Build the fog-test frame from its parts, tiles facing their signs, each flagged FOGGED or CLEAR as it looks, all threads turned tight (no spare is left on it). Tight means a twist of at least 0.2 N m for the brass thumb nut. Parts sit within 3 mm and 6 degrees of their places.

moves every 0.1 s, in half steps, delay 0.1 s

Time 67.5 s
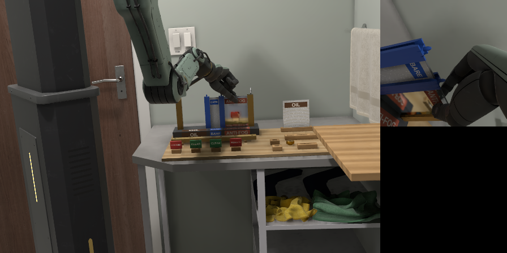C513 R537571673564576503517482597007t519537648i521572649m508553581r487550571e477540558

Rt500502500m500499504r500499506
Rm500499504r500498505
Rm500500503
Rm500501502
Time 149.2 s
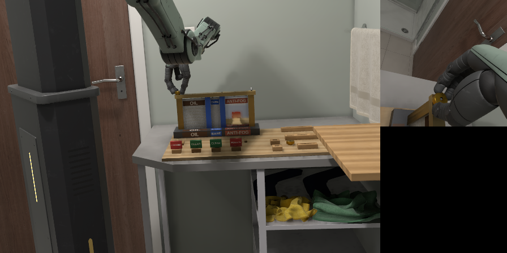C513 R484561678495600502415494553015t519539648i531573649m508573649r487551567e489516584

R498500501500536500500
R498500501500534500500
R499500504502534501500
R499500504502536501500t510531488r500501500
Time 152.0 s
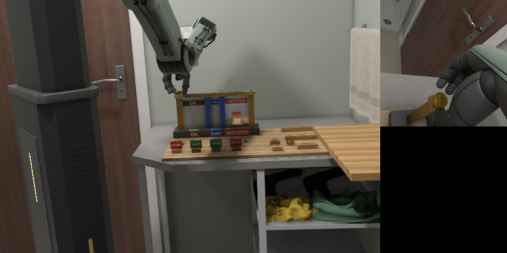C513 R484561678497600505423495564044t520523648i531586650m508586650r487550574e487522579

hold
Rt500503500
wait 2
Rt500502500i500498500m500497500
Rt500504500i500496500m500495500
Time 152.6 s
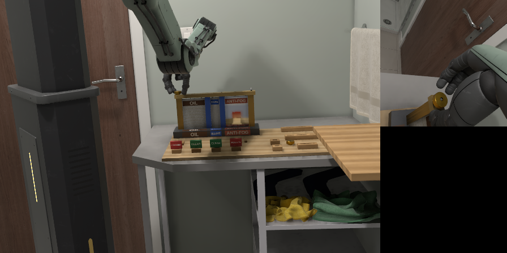C513 R484561678497600505423494564040t520527648i531586650m508585650r487548579e487522579

Ri500496500m500495500
Rt500504500i500496500m500495500
Rt500504500i500496500m500495500
Ri500496500m500495500
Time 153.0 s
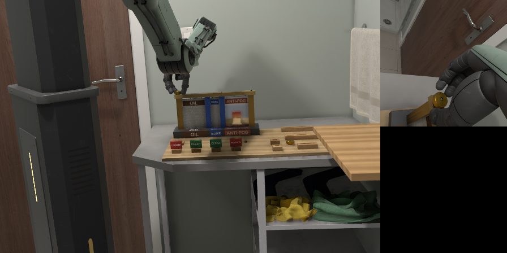C513 R484561678497600505423495564032t520530649i531581650m508579650r487548579e487522579

Rt499504500i500496500m500495500
Rt499504500i500496500m500495500
Rt500504500i500496500m500495500
R500500500t500504500i500496500m500500499
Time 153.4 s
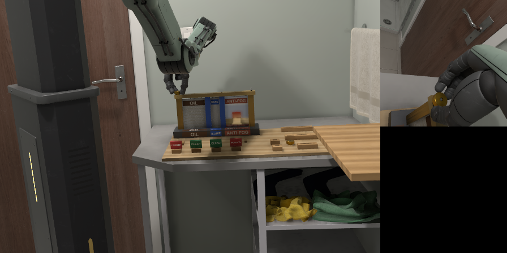C513 R484561678497600505423495564022t519534649i531576650m508574650r487548579e487522579

Rt500504500i500495500m500501499
Ri500499500m500497499
Rt501514496i499494498m500490497r500501498
Rt502523492i498490496m499486495r500500496
hold
Rt502523492i498489496m499487495r500500497
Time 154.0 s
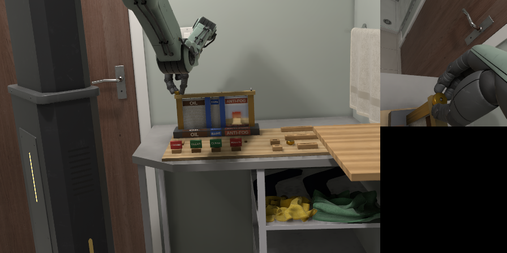C513 R484561678497600505423495564016t519538648i531573650m508572650r487548577e487522579

Rr500500497
Rr500500497
Rr500501497
R500500500500506500500r500501497
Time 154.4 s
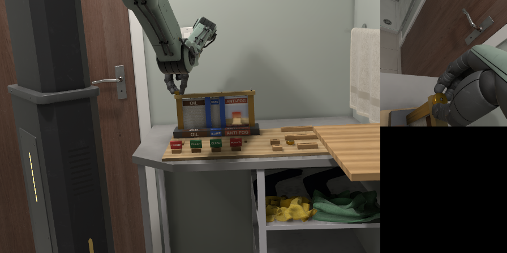C513 R484561678497600505423495564015t519538648i531573649m507572650r487548573e487522579

R500500500500518500500
R500500500500530500500t503523492i498489496r500501497
R500500500500534500500t504527491i497487496m500485494
R500500500500534500500t506530489i497486495m500484493r500501498
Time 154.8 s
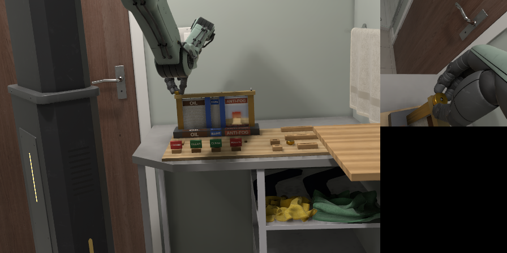C513 R483561678497600505432495573015t518538648i531572649m507572650r487550570e485525576

R500500500500534500500t508531488i497486495m499482492r500501498
R502500501500534500500r500502499
R502500501500534500500t511531488
R502500501500530500500
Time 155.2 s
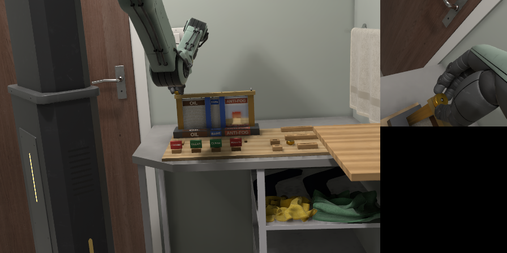C513 R483561678498600505453495588015t514538648i531571649m507573651r487551567e482531571

R502500501501518498500
Rt514531488m500481491
hold
hold
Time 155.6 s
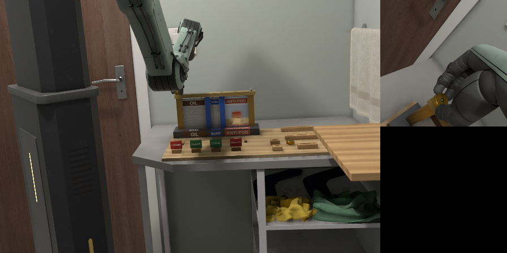C513 R483561678500600506465494593015t513539648i531571649m508573651r487552568e479533569

R502500501501470498500
R502500501499440498500t515532488i497486495
R502500501501454498500
R500500500500482500500i496483494
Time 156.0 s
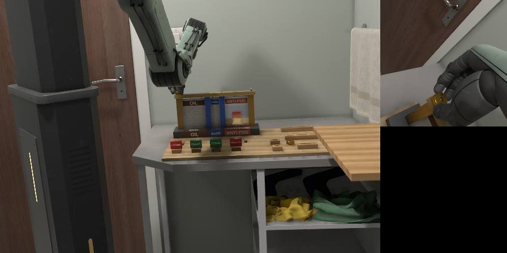C513 R484561678500600506444495583015t518538648i532573650m508572650r487552568e483529573

hold
hold
R499500498
Rt506527490i497485495m499487494
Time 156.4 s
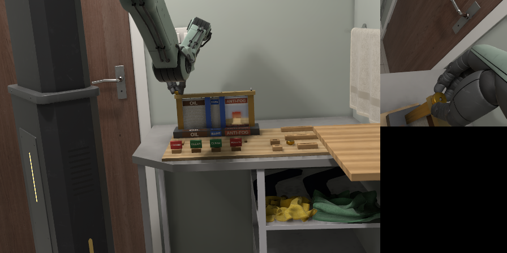C513 R484561678499600506438495578015t521538649i531573650m508571650r487552568e484527575

Rt503512497i499494498m500494498
Rt500499500i500501500m501500500
Rm500501500
Rt501499500
Ri500501500m500500499
Rt501498500i500502500m500502500
Rt500495500i500506500m500507499r500499502
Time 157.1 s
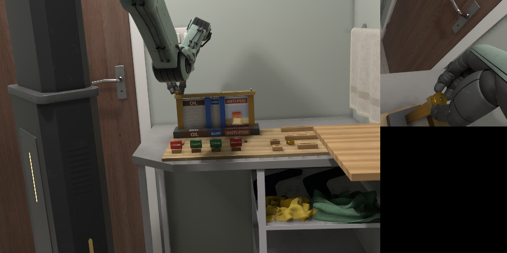C513 R484561678499600506438495578020t520535649i532576650m508573651r487552568e484527574

Rt500491500i499509500m500512499r500497507
Rt499491500i499509500m500513499r500497508
Rt499495500i499505500m500507500r500498508
Rm500502500r500499505
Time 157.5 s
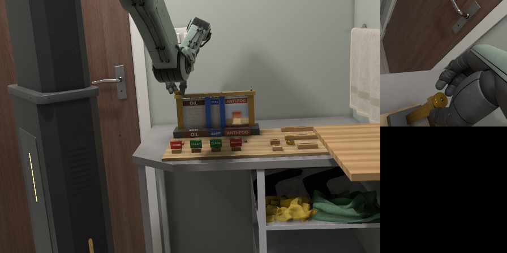C513 R483561678499600506438495578038t520528649i531584650m508584650r487549574e484528574

Rm500499500r500500504
Rr500500502
Rt500501500
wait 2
R500484500
